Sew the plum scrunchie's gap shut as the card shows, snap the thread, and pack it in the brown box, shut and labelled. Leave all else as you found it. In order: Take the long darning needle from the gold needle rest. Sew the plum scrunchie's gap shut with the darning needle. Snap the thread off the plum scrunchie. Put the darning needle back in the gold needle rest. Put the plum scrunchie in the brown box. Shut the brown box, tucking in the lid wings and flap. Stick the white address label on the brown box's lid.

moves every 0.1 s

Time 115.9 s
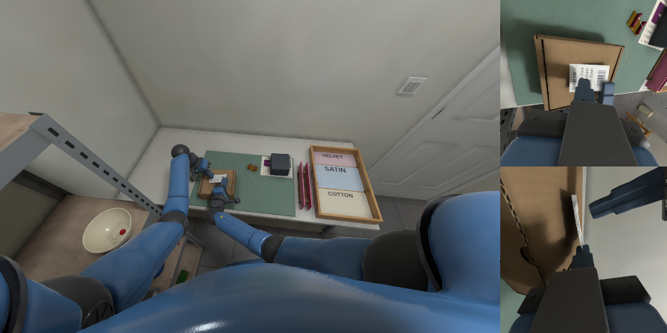C555 R468699363509525596480406526000e524649267 L451697366542591504590458492000e439641284 E493555

R500505500 L506523501
R500502500 L503517500
L500511500
R500500500500500500512 L499508500
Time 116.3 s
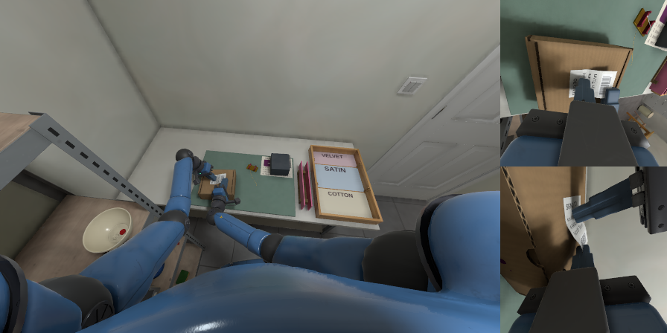C555 R468700363509525596480406526000e522648268 L453704366543590504590458492000e439641285 E493555

hold
R501500500
hold
hold
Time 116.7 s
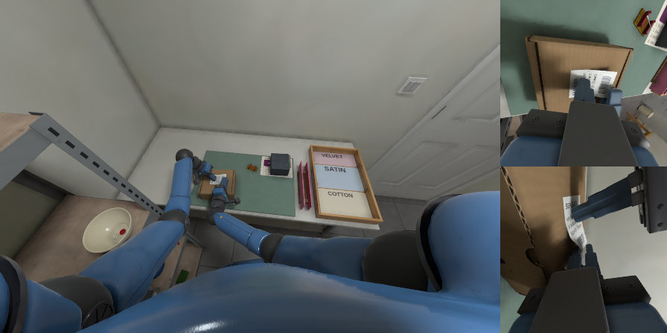C555 R468700364509525596480406526012e522648268 L453704366543590504590458492000e439641286 E493555

hold
R500500499
R499499495 L499504500
R499498490
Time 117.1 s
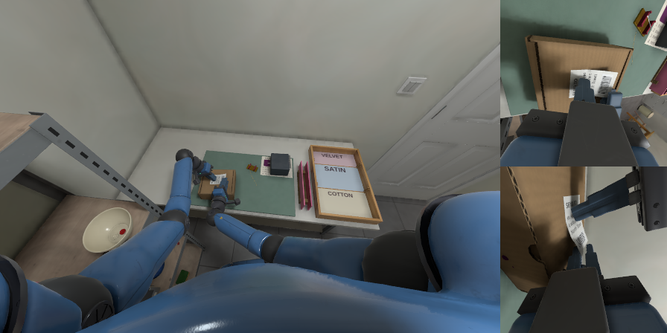C555 R468699362509525596480406526012e523649268 L453704366543590504590458492000e439641286 E493555

R499497486498500503500
R499497484496500506500
R499500487493500509500
R499503491491501512500
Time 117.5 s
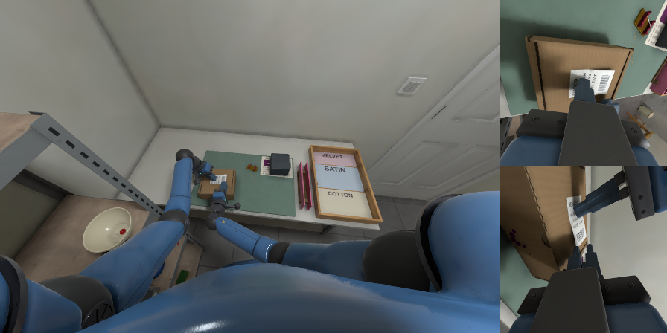C555 R468699355506533594491406534012e528652263 L452704366542590504590458492000e439641286 E493555

R500507495492501511500
R500510497494501508500
R499509499
R499508500499500501500
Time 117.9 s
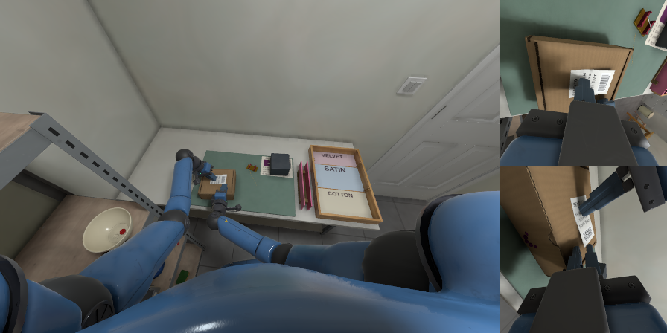C555 R468702354503540592500408540011e531652262 L452704366542590504590458492000e439641286 E493555

R500506501 L502504500
R500506501 L506504500
L513504499
L519504499
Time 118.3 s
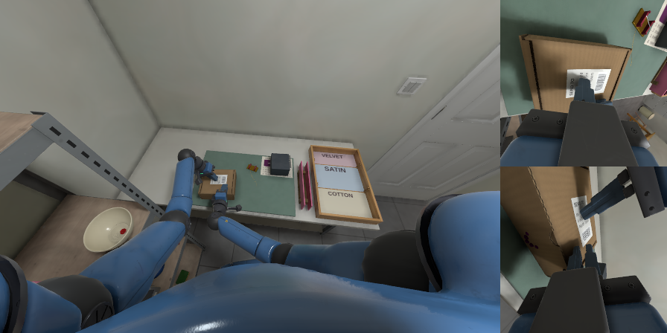C555 R468702354504540592500408540011e531652262 L456704367542591505591459492000e441641286 E493555

L523504499
L524504499
L523504499
L520504499
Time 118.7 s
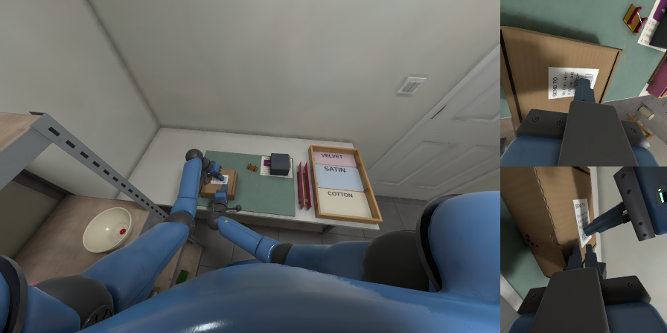C555 R468702354504539592500408539011e530652262 L464704366541591505591459491000e443642285 E493555

L516504499
L511503500
L507503500
L504503500
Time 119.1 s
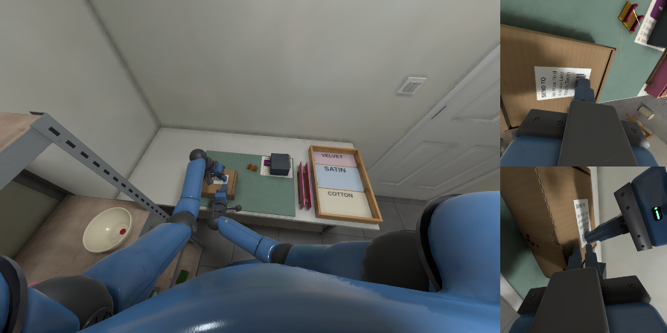C555 R468702354504539592500408539011e530652262 L468704366541591504591459492000e445642284 E493555

hold
hold
L504503500
L506503500
L508503500
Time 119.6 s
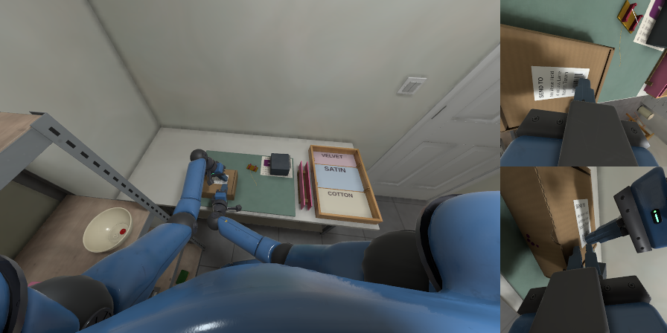C555 R468702354504539592500408539011e531652262 L469704366542591504591459492000e446642284 E493555

R499505500 L508503500
R499501500 L506499500
R500495499499499500540 L503493500500500499540
R509485495499499500540 L496478501500500499540
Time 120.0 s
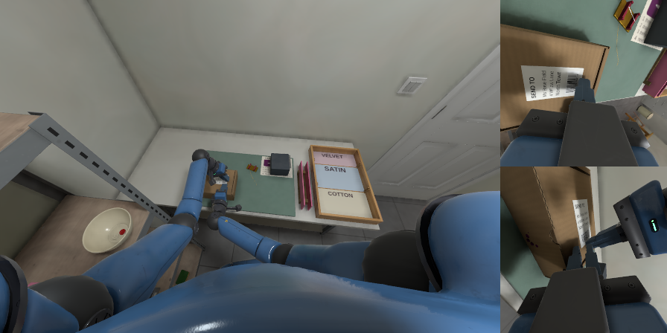C555 R468701353503540592500408540012e531653261 L471702365542591504591459492000e447642283 E493555

R519474489499500500540 L491463500500500500540
R529469483500500500540 L488454498501500500540
R534469481501500500529 L486452497500500500540
R529476485 L488461498500500500532
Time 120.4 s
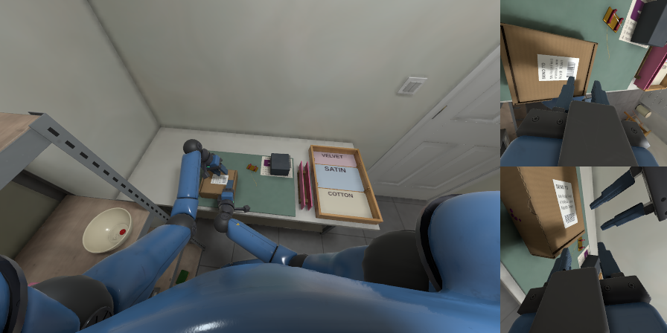C555 R479689347503541591500409541059e546656253 L466684365542591505591458492042e445642283 E493555

R519484491 L491474500
R509492496 L494489501
L498497501
hold
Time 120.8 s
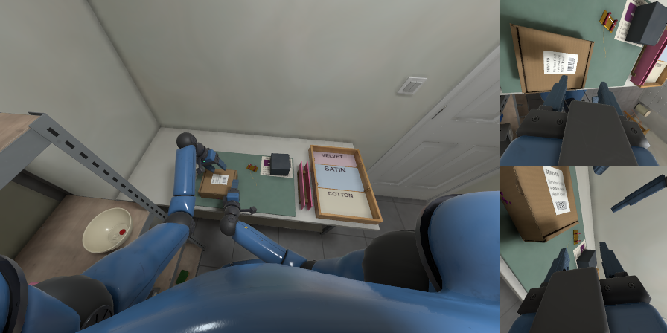C555 R485684344503541591500409541060e551656249 L463677364542591505591458491060e444642284 E493555

hold
hold
hold
hold
